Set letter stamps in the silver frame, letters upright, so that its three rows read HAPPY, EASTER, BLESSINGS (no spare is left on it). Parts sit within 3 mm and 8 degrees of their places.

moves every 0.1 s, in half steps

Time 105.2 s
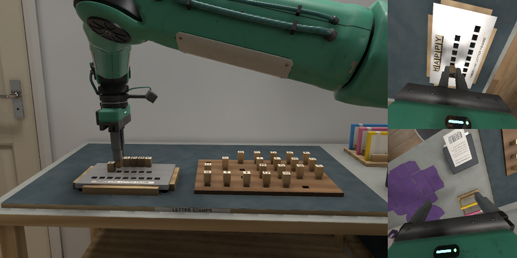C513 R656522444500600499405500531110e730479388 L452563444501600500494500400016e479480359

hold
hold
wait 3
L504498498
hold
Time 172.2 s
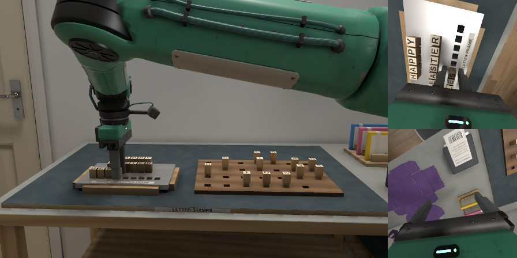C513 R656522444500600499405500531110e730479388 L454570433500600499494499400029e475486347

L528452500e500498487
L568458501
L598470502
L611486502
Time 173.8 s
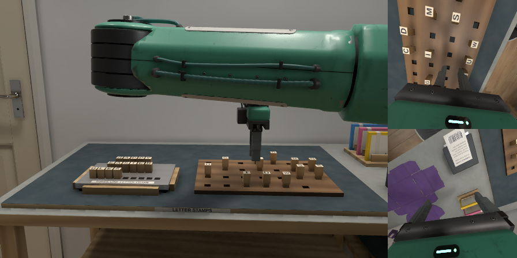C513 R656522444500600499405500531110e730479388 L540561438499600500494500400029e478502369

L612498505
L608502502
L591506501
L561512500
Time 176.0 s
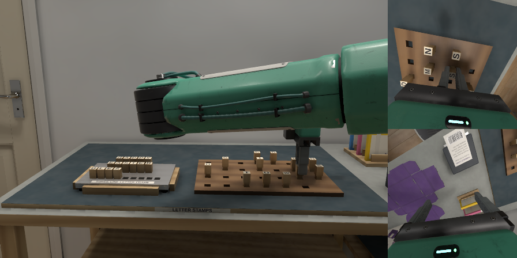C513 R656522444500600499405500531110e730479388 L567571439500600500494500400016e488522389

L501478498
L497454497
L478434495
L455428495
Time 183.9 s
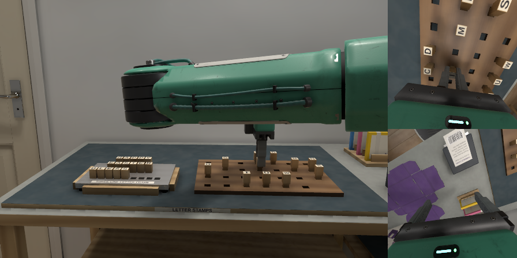C513 R656522444500600499405500531110e730479388 L544571454500600500494500400016e484516383

L497456497
L481436492
L457428486
L431446478
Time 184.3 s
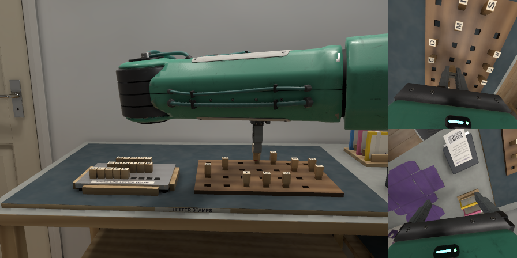C513 R656522444500600499405500531110e730479388 L540560453500600500494500400016e482511380

L412470473
L403488471
L400496471e479448430
L399498473e486454435
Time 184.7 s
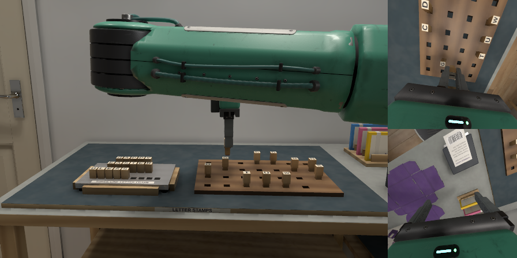C513 R656522444500600499405500531110e730479388 L519556447501600500494500400016e477499364

L402498472e491460441
L400498471e494464447
L400498471e496470451
L400498471
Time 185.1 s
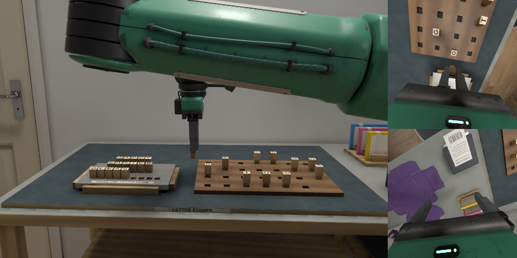C513 R656522444500600499405500531110e730479388 L497556441501600500494500400016e475490351

L400498471
L402496472
L402500472
L409512473
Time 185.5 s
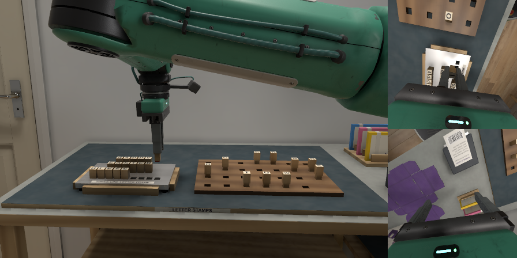C513 R656522444500600499405500531110e730479388 L475556435501600500494500400016e475485344

L421524477
L450530486
L481530492
L498518496
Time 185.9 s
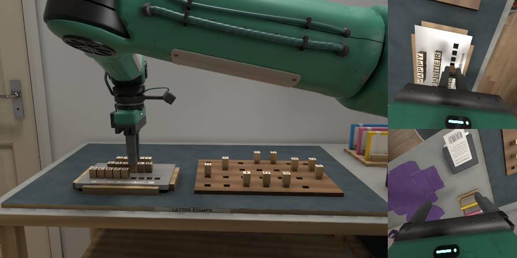C513 R656522444500600499405500531110e730479388 L463563432501600500494500400016e475485343

hold
hold
hold
L500504497
L501514498
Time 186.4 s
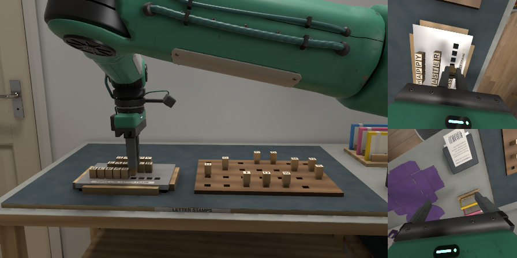C513 R656522444500600499405500531110e730479388 L463564432501600500494500400016e475485343

L501522498
L501524498502500501500
L503522497
L503516497
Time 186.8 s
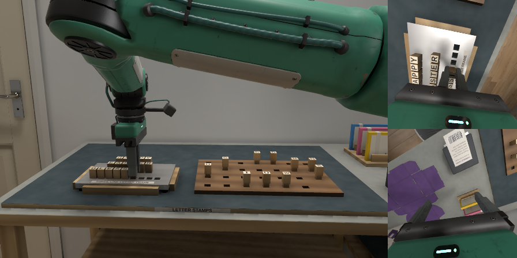C513 R656522444500600499405500531110e730479388 L463569432500600500494500400016e475486344

hold
L501500498
hold
hold
L501498498500500500513
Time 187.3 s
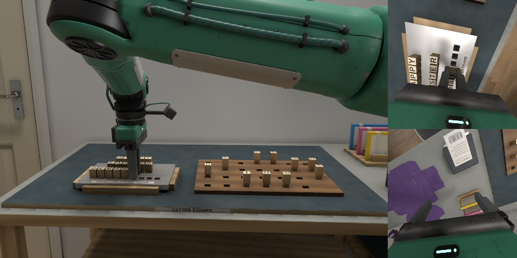C513 R656522444500600499405500531110e730479388 L464571432500600500494500400017e475486345

hold
hold
hold
L501486496
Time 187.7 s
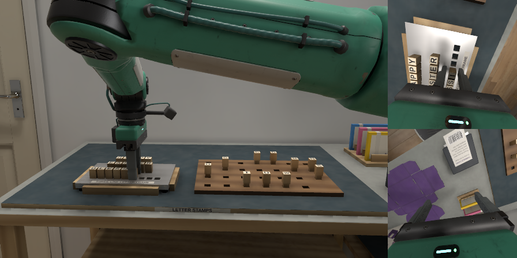C513 R656522444500600499405500531110e730479388 L464571432500600500494500400029e475486345

L503466497
L524454502
L561456508e500502497
L590468513e498512509
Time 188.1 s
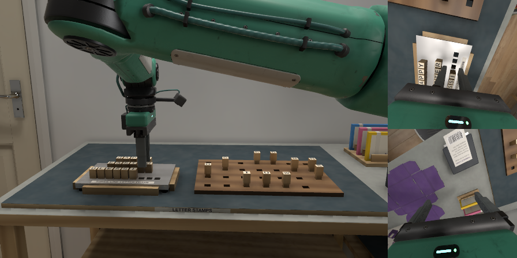C513 R656522444500600499405500531110e730479388 L472562434500600500494500400029e475485343

L601484514
L606494515
L607498514
L607498514
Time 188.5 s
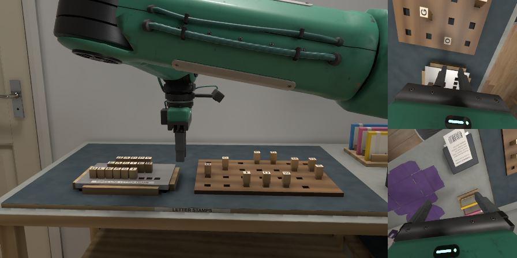C513 R656522444500600499405500531110e730479388 L495561438500600500494500400029e475487347

L607498514
L606498515
L606498515
L606496515
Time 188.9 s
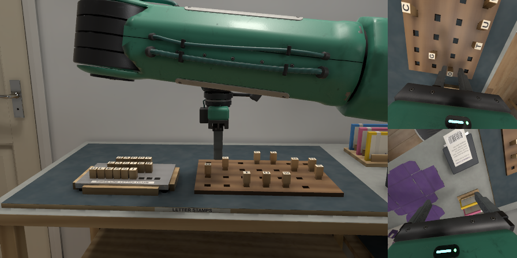C513 R656522444500600499405500531110e730479388 L517561442500600500494500400029e476494357

L607496514
L607498514
L606498515
L606496515
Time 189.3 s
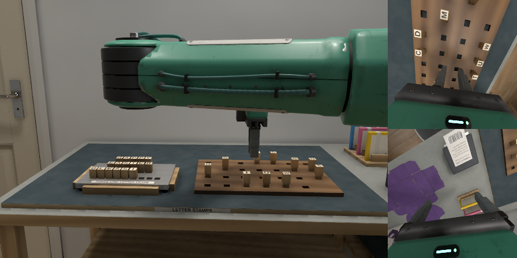C513 R656522444500600499405500531110e730479388 L540561446500600500494500400029e479505373

L606496515
L606498515e546558586
L606498515
L604498514
